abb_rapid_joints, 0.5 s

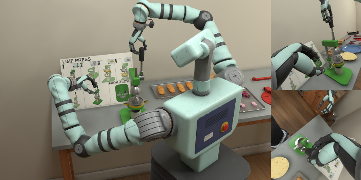R joints 132 43 -97 73 -79 105 135, 445 -49 423, -20 -42 -89, 36 81 -46, 26, tips 13 20 104, 18 59 105, 3 59 105. L joints 43 41 10 93 142 -118 35, 460 224 300, -27 -58 -77, -61 72 -34, 27, tips 12 -19 104, 18 -59 105, 4 -59 105. Torso joints 310. Base. Camera -635 851 1103, 66 -52 -54, -62 -78 0
T_ROB_R: MoveAbsJ [132.3,43.3,-97.0,73.3,-78.6,104.8,135.0], vmax, fine, tool0;
T_ROB_R: g_MoveTo 25.9;
T_ROB_R: Set_thumb [12.6,20.5,104.3];
T_ROB_R: Set_index [18.3,58.7,105.0];
T_ROB_R: Set_middle [3.2,59.3,104.9];
T_ROB_L: MoveAbsJ [43.2,40.5,9.9,93.4,141.9,-118.4,35.5], vmax, fine, tool0;
T_ROB_L: g_MoveTo 27.0;
T_ROB_L: Set_thumb [12.3,-19.3,104.4];
T_ROB_L: Set_index [17.5,-58.6,105.5];
T_ROB_L: Set_middle [3.8,-59.2,104.9];
Set_torso [309.6];
Set_base [0.0,0.0,0.0];

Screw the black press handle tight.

T_ROB_R: MoveAbsJ [132.5,43.3,-97.1,73.3,-78.8,104.8,134.7], vmax, fine, tool0;
T_ROB_R: g_MoveTo 36.0;
T_ROB_R: Set_thumb [12.7,15.5,104.4];
T_ROB_R: Set_index [18.4,64.4,105.2];
T_ROB_R: Set_middle [3.2,64.1,105.0];
T_ROB_L: MoveAbsJ [43.2,40.6,10.0,93.5,141.9,-118.4,35.5], vmax, fine, tool0;
T_ROB_L: g_MoveTo 27.2;
T_ROB_L: Set_thumb [12.2,-19.4,104.4];
Set_base [0.0,-0.1,0.0];
